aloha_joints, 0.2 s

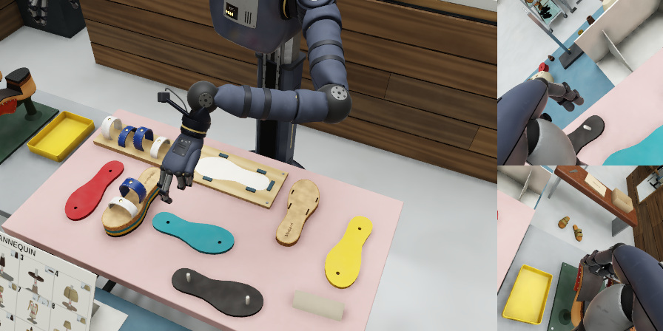R joints 3 109 11 116 95 -61 32, 469 -391 1204, 0 0 -100, 100 0 0, 96, tips 15 -12 123, 21 106 124, 4 106 125, -13 107 122, -28 104 102. L joints 71 41 -64 92 47 -79 51, 650 223 1047, 0 0 -100, -99 -11 0, 83, tips 15 2 124, 24 -96 126, 6 -96 125, -10 -41 66, -21 -39 59. Torso joints 756. Base. Camera 1164 813 1919, -55 -41 -73, -60 80 1
[1.231, 0.719, -1.119, 1.600, 0.813, -1.386, 0.896, 0.87, 0.015, 0.002, 0.124, 0.024, -0.096, 0.126, 0.006, -0.096, 0.125, -0.010, -0.041, 0.066, -0.021, -0.039, 0.059, 0.056, 1.910, 0.190, 2.024, 1.655, -1.071, 0.565, 1.00, 0.015, -0.012, 0.123, 0.021, 0.106, 0.124, 0.004, 0.106, 0.125, -0.013, 0.107, 0.122, -0.028, 0.104, 0.102, 0.756, 0.000, 0.000, 0.000]

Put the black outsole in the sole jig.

[1.173, 0.757, -1.126, 1.492, 0.788, -1.252, 0.848, 0.87, 0.015, 0.003, 0.124, 0.024, -0.097, 0.126, 0.006, -0.096, 0.125, -0.010, -0.041, 0.066, -0.021, -0.039, 0.060, 0.056, 1.911, 0.191, 2.023, 1.657, -1.071, 0.564, 1.00, 0.015, -0.012, 0.123, 0.021, 0.106, 0.124, 0.004, 0.106, 0.125, -0.013, 0.107, 0.122, -0.028, 0.104, 0.102, 0.756, 0.000, 0.000, 0.000]
